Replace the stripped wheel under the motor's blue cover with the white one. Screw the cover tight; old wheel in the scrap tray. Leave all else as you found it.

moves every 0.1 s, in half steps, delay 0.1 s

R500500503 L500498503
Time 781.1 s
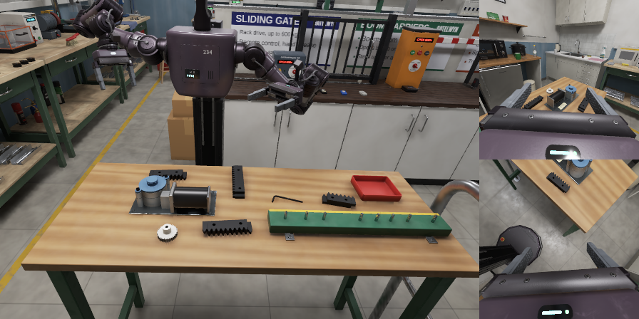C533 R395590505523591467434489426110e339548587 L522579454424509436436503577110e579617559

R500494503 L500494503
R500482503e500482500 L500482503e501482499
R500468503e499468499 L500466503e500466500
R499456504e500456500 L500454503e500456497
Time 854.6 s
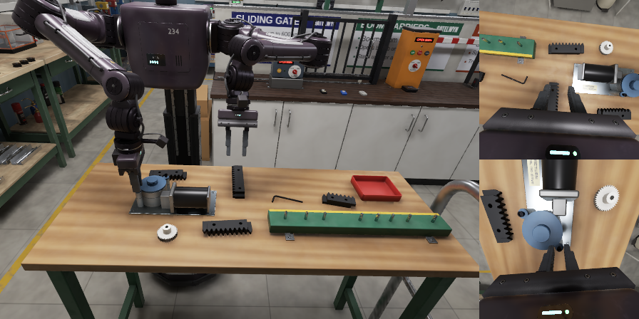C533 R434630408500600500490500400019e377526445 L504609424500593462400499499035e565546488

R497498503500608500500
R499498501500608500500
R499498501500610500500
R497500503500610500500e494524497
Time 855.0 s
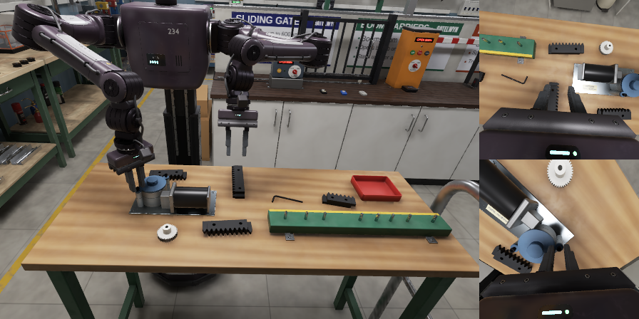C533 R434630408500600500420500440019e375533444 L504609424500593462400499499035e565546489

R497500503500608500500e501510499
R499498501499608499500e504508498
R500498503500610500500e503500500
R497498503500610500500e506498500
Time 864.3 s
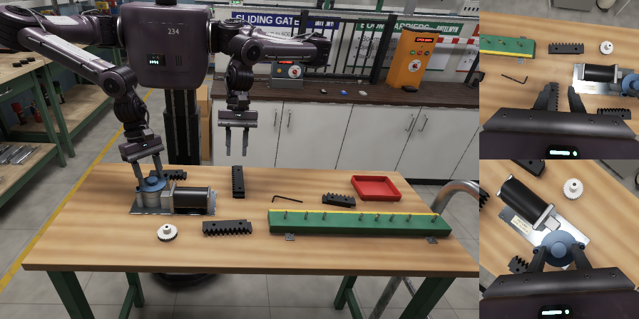C533 R442630417521595477428500430050e361533447 L504609424500593462400499499035e565546489

R499498501501500499460
R499498501500500500460
R497498503500500500460
R497498503500500500468
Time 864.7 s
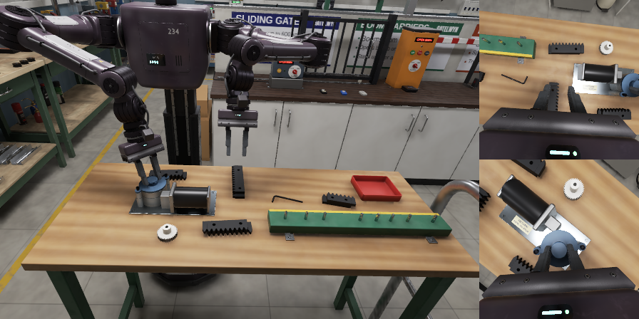C533 R442630417522595478428500430031e361533447 L504609424500593462400499499035e565546489

hold
R499498501
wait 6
R499496504
hold
R497496503
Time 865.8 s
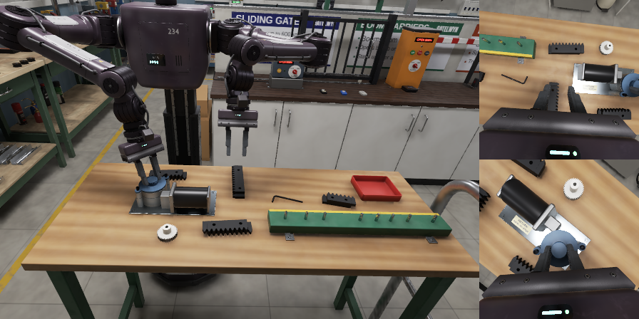C533 R442630417522595478428500430031e361533447 L504609424500593462400499499035e565546489

hold
hold
R499492501
R499486501
hold
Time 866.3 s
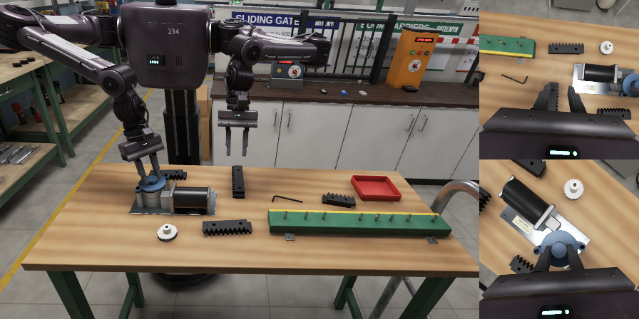C533 R442629417522595478428500430031e361532448 L504609424500593462400499499035e565546489

R497494503
hold
hold
R499494501
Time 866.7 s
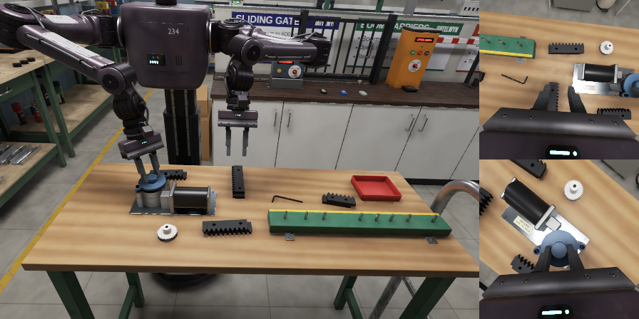C533 R442628417522595478428500430031e361532448 L504609424500593462400499499035e565546489

R499490501
R497482503
R494472503 L496498502
R485466502499502499500e489478509 L487500502501502499500
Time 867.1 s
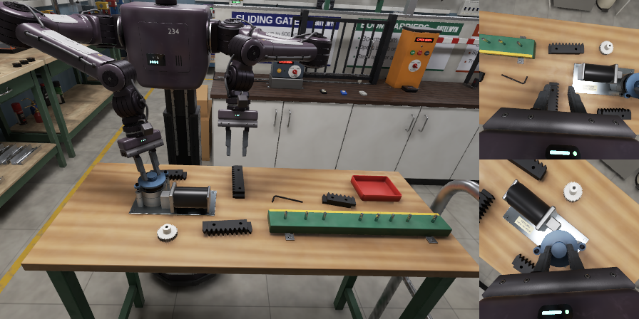C533 R442624417522595478428500430031e360530448 L504609423500593462400499499035e565546488

R473466502499504499500 L475504501501506499500e486496474
R453472503500506500500 L453508498500510500500e484486464
R436478504500510500500 L435512494500514500500
R422486504500512500500 L419516493501518499500
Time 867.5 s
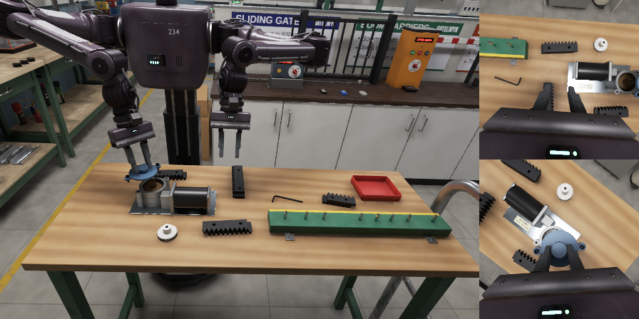C533 R433618417521595476425500434031e351526453 L495611422498593463400500506035e561545481

R415492503500512500500 L409520492501522499500
R412492503500514500500 L405520491500522500500e442446430
R412492506500514500500 L406520492500522500500e438430434
R410492506500514500500 L409516489500522500500e434470439
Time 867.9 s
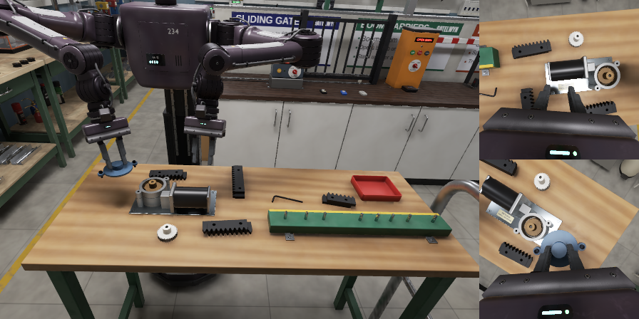C533 R416617417519595475419500441031e340526460 L477615420493593464402501520035e552541469

R412494506500514500500 L406520492503522500500e433506443
R415494503500514500500 L408520491500522500500e429506448
R418494503501512501500 L409522492500522500500e426510453
R425492504501512501500e465510547 L419518493500520500500
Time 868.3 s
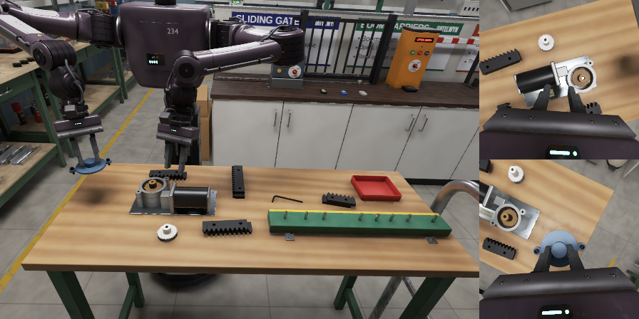C533 R395616418516595473413501450031e324529476 L454621418487594468408501539035e533538454

R438494505499510501500e472508539 L433512496501516501500
R459494503499506501500e480506528 L455508499501510501500
R475498504500504500500e492504514 L473506500500506500500
R490496502 L489502500499504501500
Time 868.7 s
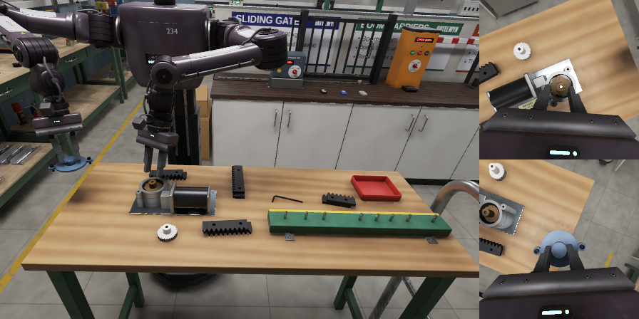C533 R384615418515595472411500455031e319530482 L443623417485594470411501546035e525539450

hold
hold
hold
hold
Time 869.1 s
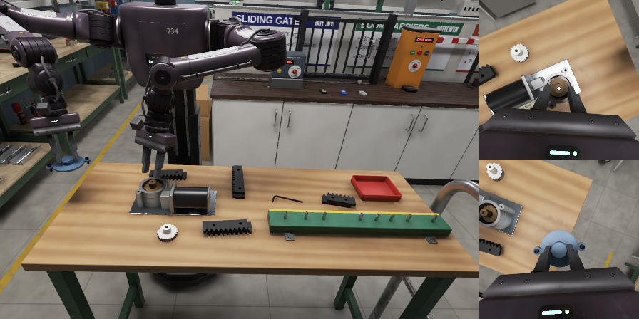C533 R384615418514595472410501456031e319530484 L442624417484594470412500547035e524540449

hold
L504498501
R504496501
hold
R504498501 L503498503
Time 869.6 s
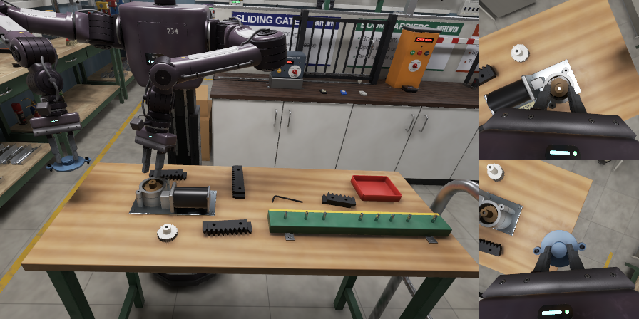C533 R384615418514595472410501456031e319530483 L442624416484594469412500547035e524540449

hold
hold
L501504501
L503510503
L502520504
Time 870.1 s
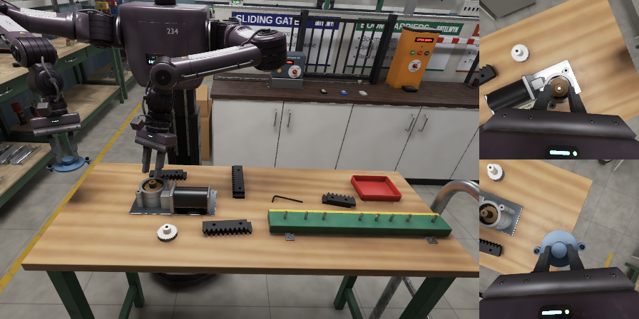C533 R384615418514595472410501456031e319530483 L442624416484594469412500547035e524540449

L502528504
L503530503
L502530504
L500522503
